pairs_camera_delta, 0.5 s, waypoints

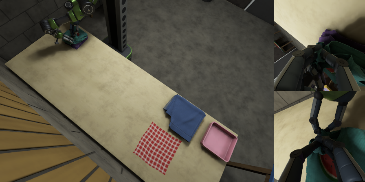R -575 -515 1213, -17 96 24, -89 -25 37, 0, tips 0 -4 145, 12 -1 146, -12 3 148. L -600 -462 1219, 60 16 79, -76 -20 62, 0, tips 0 5 146, 12 -3 148, -12 -4 147. Base. Camera 1113, 8 -35 -93

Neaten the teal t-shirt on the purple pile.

R: position x=+0 y=+0 z=+0 thumb thumb_x=+0 thumb_y=+23 thumb_z=-14 index index_x=+0 index_y=-17 index_z=-10 middle middle_x=+0 middle_y=-22 middle_z=-12 | L: position x=-14 y=-3 z=+13 rotation rx=+0.4 ry=-3.4 rz=+2.3 thumb thumb_x=+0 thumb_y=-13 thumb_z=-6 index index_x=+0 index_y=+11 index_z=-5 middle middle_x=+0 middle_y=+9 middle_z=-4 | base forward=+0 left=+0 turn_left=+0.0
